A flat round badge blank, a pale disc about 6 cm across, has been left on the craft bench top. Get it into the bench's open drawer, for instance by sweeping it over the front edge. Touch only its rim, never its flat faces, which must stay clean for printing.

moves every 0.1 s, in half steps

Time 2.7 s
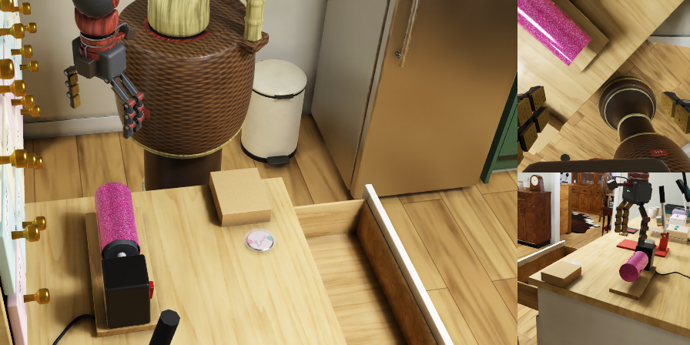C541 R443737554500600500414500551132e460618645

R500496504
R508498503500498500500
R522502499500496500500
R549510493500490498500
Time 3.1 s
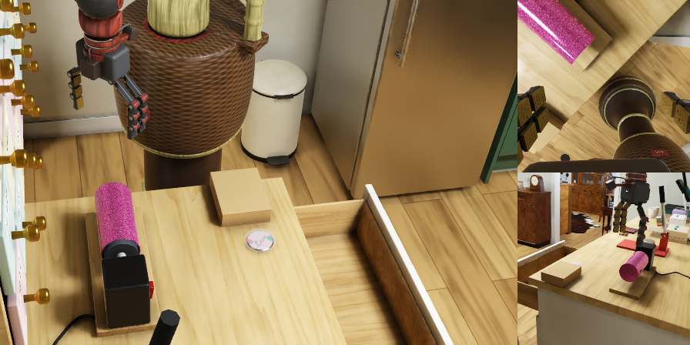C541 R446738554500600500413500550132e461618645

R577516485500484498500
R603524480498478498500
R620530478498474498500
R628534478498472496500
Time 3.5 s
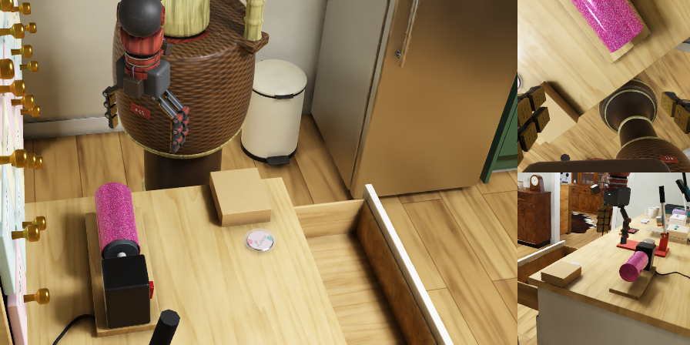C541 R464743550500600500407500538132e467620641

R628536476500470496500
R626540476498472496500
R624544476498472494500
R624548478498472494500
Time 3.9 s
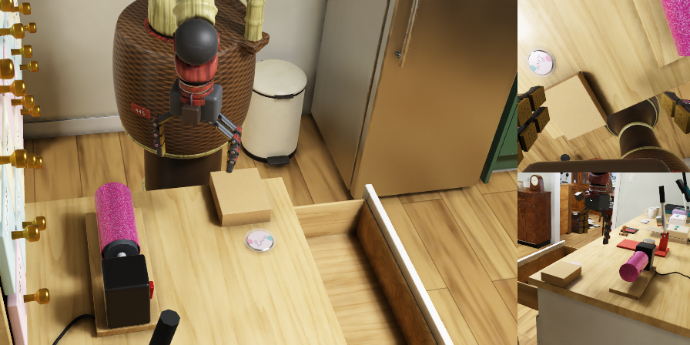C541 R490751544502600500402502518132e477626632

R622552478498472494500
R620560478498472496500
R614568479498472496500
R603578480498472496500
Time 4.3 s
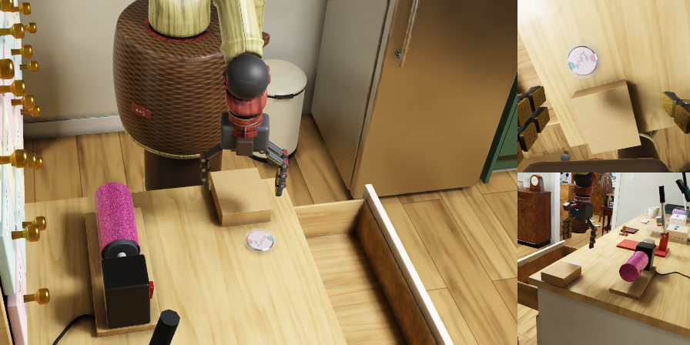C541 R518766539504600501400504496132e489636622

R591586484498472494500
R571588488498476494500
R545582493498480496500
R522564497498484496500
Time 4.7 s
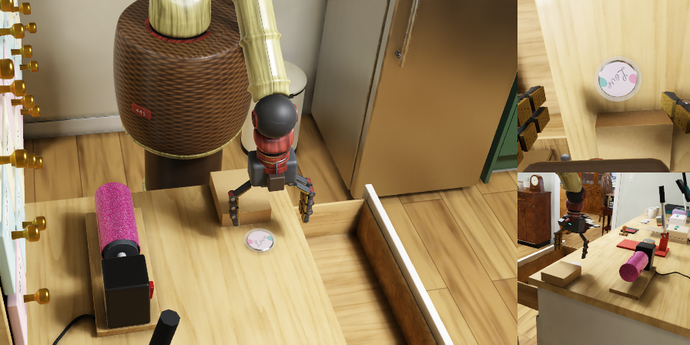C541 R530782536505600502402506481132e498649613

R506542500498490496500
R500520502
hold
hold
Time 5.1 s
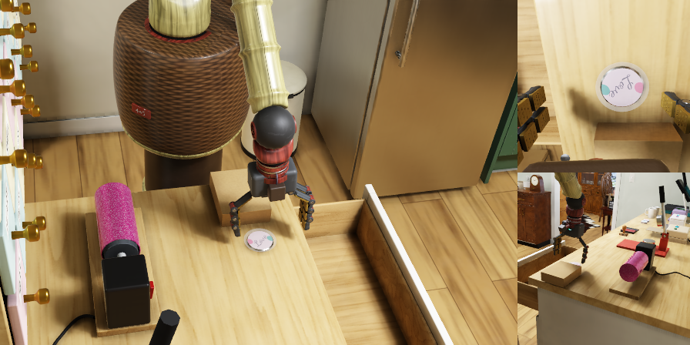C541 R532788536507600502403507477132e498652611

hold
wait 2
R498494504
R498492506
hold
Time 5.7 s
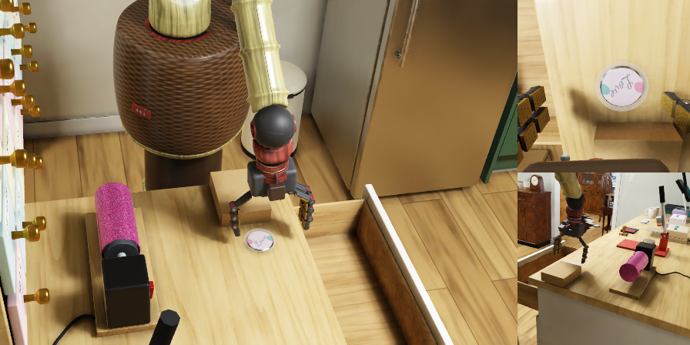C541 R531788536507600502403507477132e498652611

hold
hold
R502518498498498500500
R506536496
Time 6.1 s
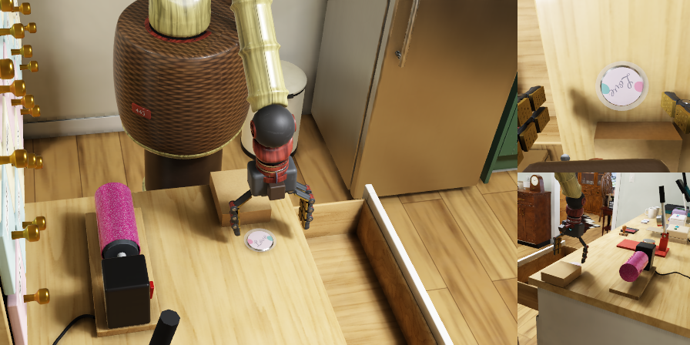C541 R531788536507600502403507477132e498653611

R510540501
R514524501
R520508505
R527500510
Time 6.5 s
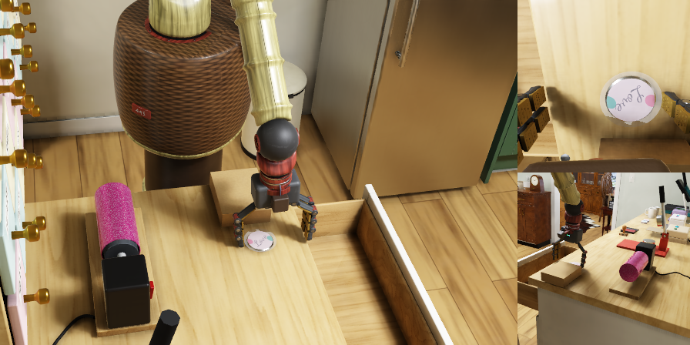C541 R534796535507600502403507476132e501657609

R539494513
R547496515
R557496518
R563498518
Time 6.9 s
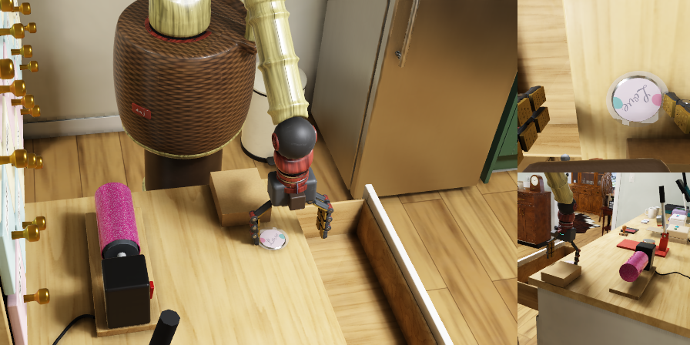C541 R544796538507600501403507476132e506658610

R565494518500498500500
R563496520
R557496518500500500500
R547496515
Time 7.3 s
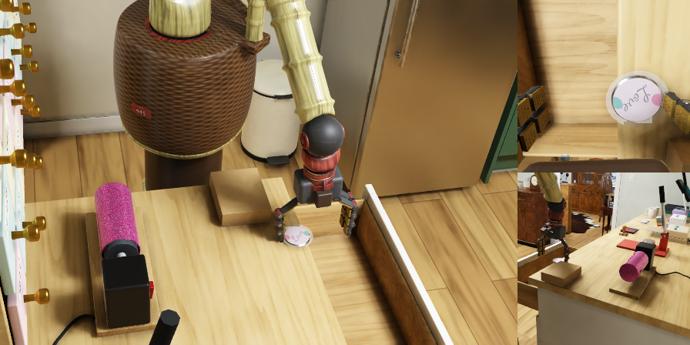C541 R555796541506600502403506475132e513660612

R535494510
R521496509
R510496507
R504496504
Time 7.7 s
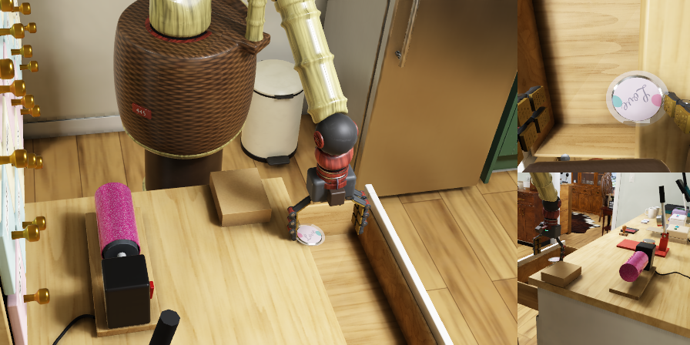C541 R562795542506600501403506476132e516661612

hold
hold
hold
hold
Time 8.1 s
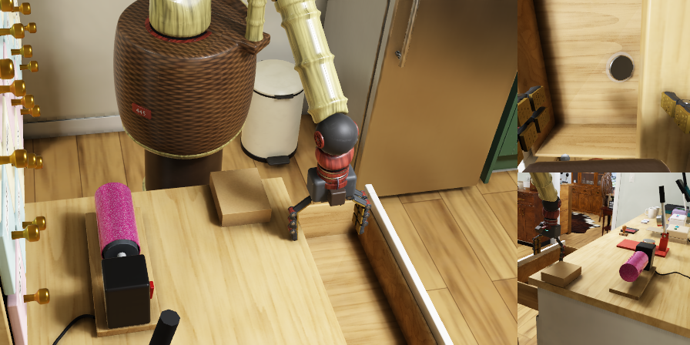C541 R563795542507600502403507476132e516661612

hold
hold
hold
hold
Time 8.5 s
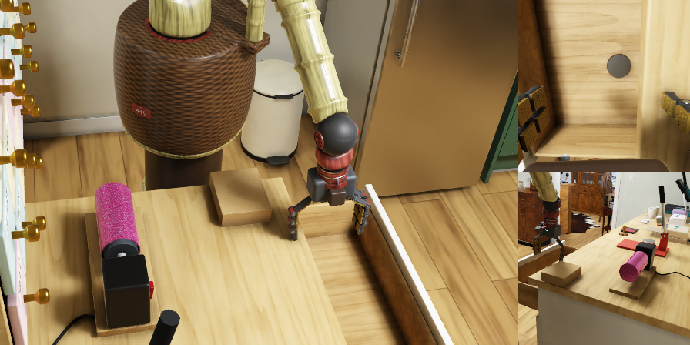C541 R562795542507600502403507476132e516661612

R498472502
R498446502
R500414502
R500402504
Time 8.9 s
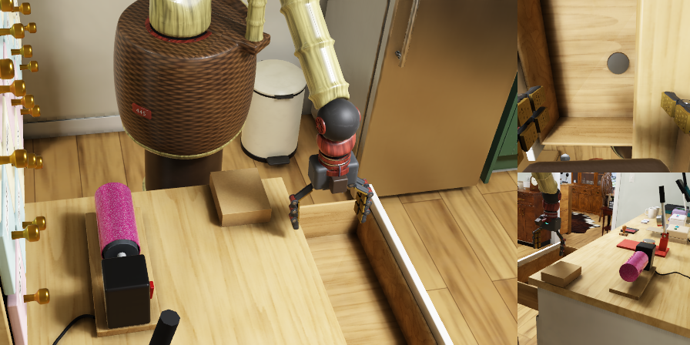C541 R562787542507600501403507476132e514655615

R502408502
R500432502
R500466502
hold
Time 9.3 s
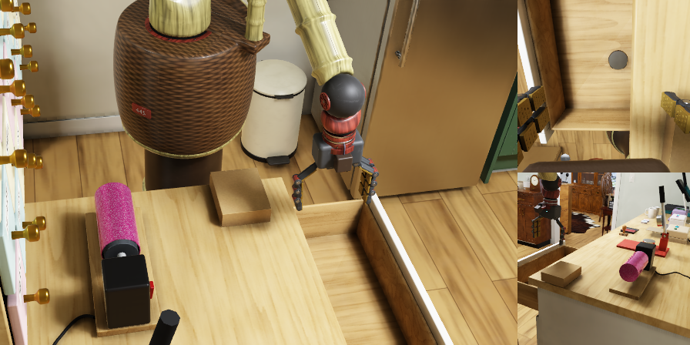C541 R562773542507600501403507476132e512648619

hold
hold
hold
hold
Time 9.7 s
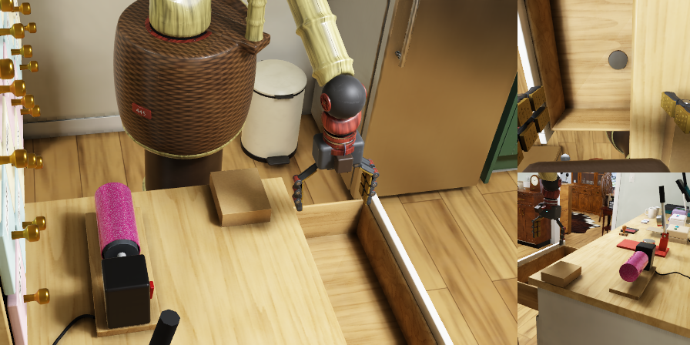C541 R563773542506600502403507476132e512648619

R498494506
hold
hold
hold
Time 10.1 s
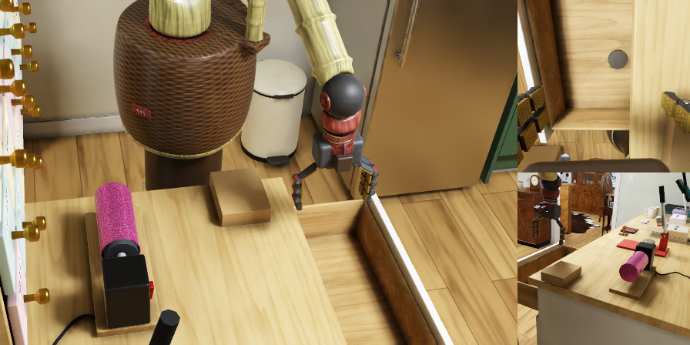C541 R562773542507600501403507476132e512648619

hold
hold
hold
hold
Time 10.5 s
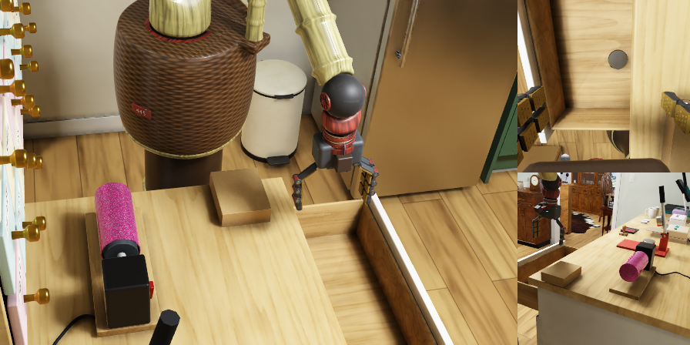C541 R562773542507600502403507476132e512648619

hold
hold
hold
hold
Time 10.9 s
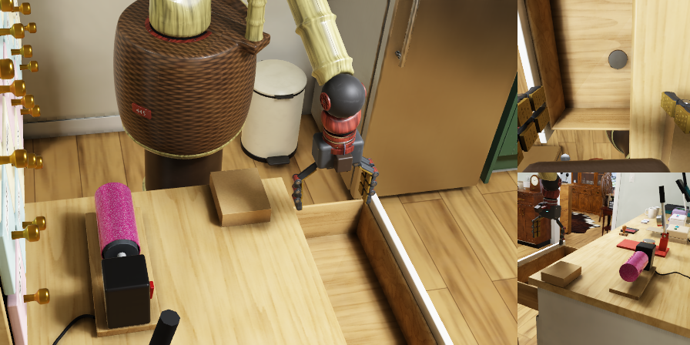C541 R562773542507600502403507476132e512648619

done
